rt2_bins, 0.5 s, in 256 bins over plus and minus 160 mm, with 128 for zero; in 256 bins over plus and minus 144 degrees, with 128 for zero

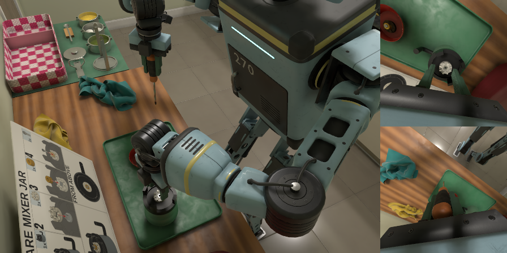R 340 -201 266, 0 0 -100, -64 77 0, 29. L 483 100 117, -1 0 -100, -17 99 0, 41. Base. Camera 638 496 821, -36 -57 -73, -86 52 2

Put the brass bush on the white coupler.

0 128 128 128 128 128 128 255 115 58 139 128 128 162 159 128 128 128
